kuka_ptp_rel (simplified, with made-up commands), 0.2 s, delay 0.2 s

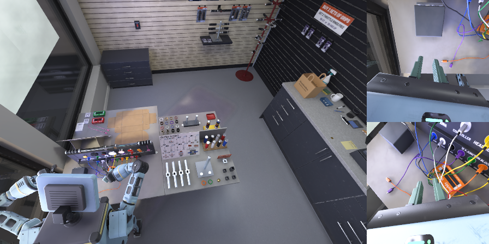R joints 122 26 -125 123 -138 37 -108, 434 -9 158, 37 50 -78, 80 -60 0, 26. L joints 133 67 -112 122 -85 82 -138, 413 317 245, 8 -2 -100, -19 -98 0, 26. Torso joints 465. Base. Camera -70 -601 1642, 56 -11 -82, -15 -99 3

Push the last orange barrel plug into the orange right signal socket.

R: PTP_REL {A1 -0.67, A2 -7.74, A3 -0.86, A4 -3.51, A5 1.69, A6 -5.34, A7 -5.33}
L: PTP_REL {A1 0.01, A2 0.05, A3 -0.01, A4 0.02, A5 -0.01, A6 0.00, A7 -0.03}
